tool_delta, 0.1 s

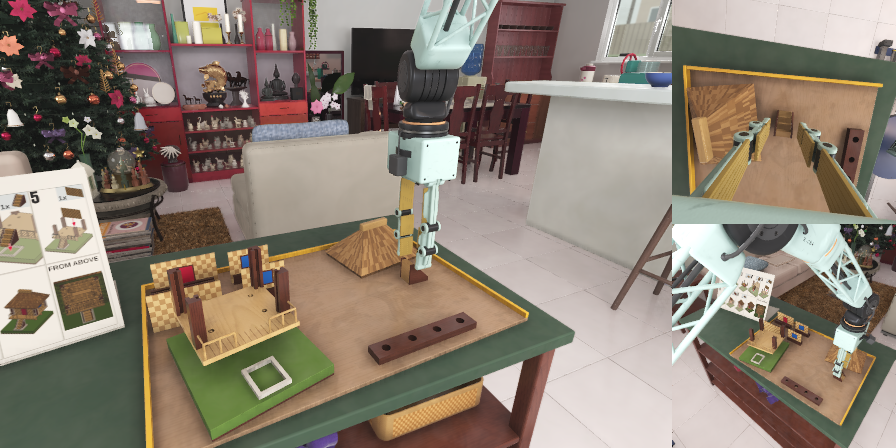R 159 359 709, 0 100 0, 39 -1 -92, 55. Base. Camera 435, 0 39 92, 100 1 0

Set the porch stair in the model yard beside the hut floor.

R500500518500500500500 B500500500
